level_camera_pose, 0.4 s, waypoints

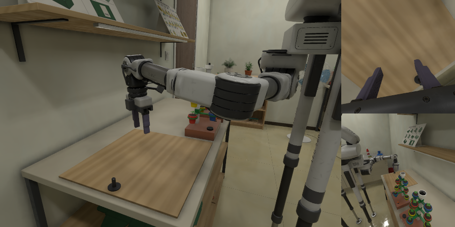R -106 261 661, 6 100 4, 60 0 -80, 64. Base. Camera 434, 0 30 95, 100 -1 0
R474565415506600504560500420064 B500500500

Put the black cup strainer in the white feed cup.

R455584382500600500560500420064
